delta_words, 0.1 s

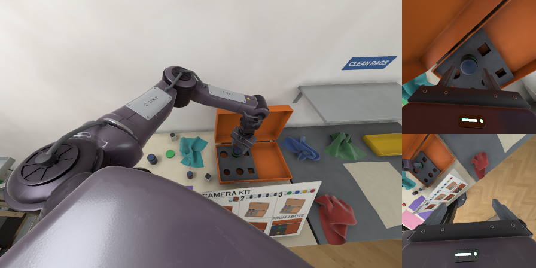R 462 193 24, 0 100 0, 85 0 -52, 110. L 199 624 358, 0 100 0, 75 0 -66, 63. Base. Head 32 54. Camera 730, 0 81 58, 100 0 0

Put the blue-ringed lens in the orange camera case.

R right 0 tipaway 0 L left 3 up 2 near 1 tipaway 0 open 7 B500500500 E499500
